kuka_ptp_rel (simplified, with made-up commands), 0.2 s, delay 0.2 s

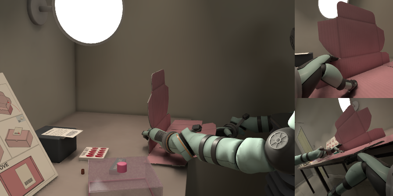R joints -13 13 9 95 128 -83 -2, 312 -189 778, -9 97 -24, 98 13 15, 81, tips 13 -10 103, 18 89 104, 3 90 106. L joints 38 20 -49 73 74 -5 12, 539 -60 803, 11 -81 -58, -90 16 -40, 52, tips 21 -12 105, 17 -76 105, 4 -76 105. Torso joints 248. Base. Camera 424 884 1120, 16 -97 -17, -99 -17 3

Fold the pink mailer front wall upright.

R: PTP_REL {A1 -1.13, A2 0.85, A3 -1.92, A4 8.15, A5 -12.25, A6 4.74, A7 5.00}
L: PTP_REL {A1 0.40, A2 0.28, A3 -0.85, A4 -0.23, A5 0.42, A6 0.75, A7 -0.03}
L: GRIP(60.0)
